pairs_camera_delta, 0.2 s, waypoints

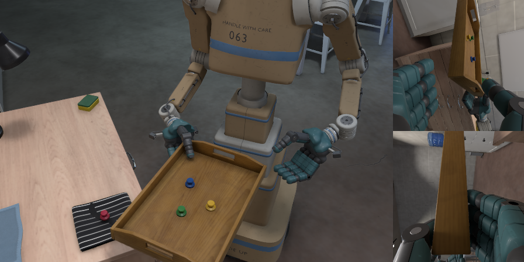R -26 89 1392, 33 59 -74, -5 79 61, 7, tips 0 -11 179, 43 21 184, 14 21 184, -14 21 184, -43 21 184. L 302 104 1331, -88 44 -16, -32 -81 -49, 86, tips 0 58 180, 43 -54 184, 14 -54 184, -14 -54 184, -43 -54 184. Camera 1035, 0 -80 -61

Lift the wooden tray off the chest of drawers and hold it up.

R: position x=+5 y=-1 z=-6 rotation rx=-4.0 ry=-0.5 rz=-0.7 grip=-7 thumb thumb_x=+0 thumb_y=+11 thumb_z=-4 index index_x=+0 index_y=-13 index_z=-4 middle middle_x=+0 middle_y=-13 middle_z=-4 ring ring_x=+0 ring_y=-13 ring_z=-4 little little_x=+0 little_y=-13 little_z=-4 | L: position x=+8 y=-1 z=+15 rotation rx=+5.4 ry=-5.4 rz=+2.5 grip=+1 thumb thumb_x=+0 thumb_y=+0 thumb_z=+0 index index_x=+0 index_y=+0 index_z=+0 middle middle_x=+0 middle_y=+0 middle_z=+0 ring ring_x=+0 ring_y=+0 ring_z=+0 little little_x=+0 little_y=+0 little_z=+0
